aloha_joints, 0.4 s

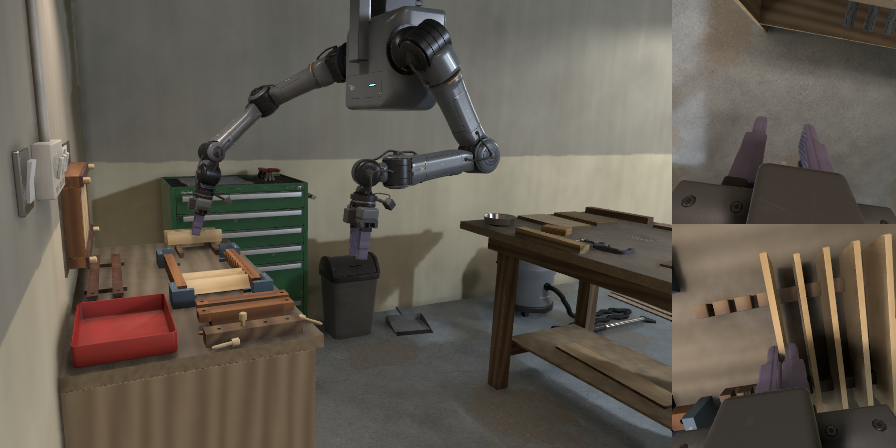R joints 61 50 -103 69 -36 -10 108, 524 -418 68, 25 0 -97, -2 -100 0, 5. L joints -39 1 6 128 -22 -82 16, 227 260 126, 11 3 -99, -4 -100 -4, 35. Torso joints 630. Base. Camera 819 1388 458, -42 -89 -20, -91 42 2
[-0.687, 0.009, 0.106, 2.241, -0.384, -1.439, 0.273, 0.37, 1.058, 0.873, -1.795, 1.197, -0.636, -0.171, 1.889, 0.05, 0.630, 0.000, 0.000, 0.000]

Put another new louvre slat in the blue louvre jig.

[-0.688, 0.007, 0.109, 2.243, -0.385, -1.440, 0.271, 0.37, 1.138, 0.930, -1.774, 1.384, -0.695, -0.142, 1.998, 0.00, 0.630, 0.000, 0.000, 0.000]
